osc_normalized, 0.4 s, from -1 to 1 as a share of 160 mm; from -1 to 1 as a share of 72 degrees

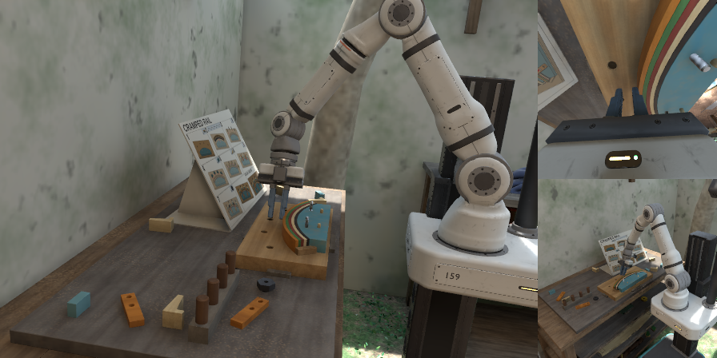R 96 -459 87, 36 2 -93, -9 100 -1, 17. Base. Camera 1165 -223 457, -94 -23 -25, -26 96 7

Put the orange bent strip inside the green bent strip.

[0.027, -0.020, 0.161, 0.001, 0.003, 0.020, 0.69, 0.000, 0.000, 0.000]
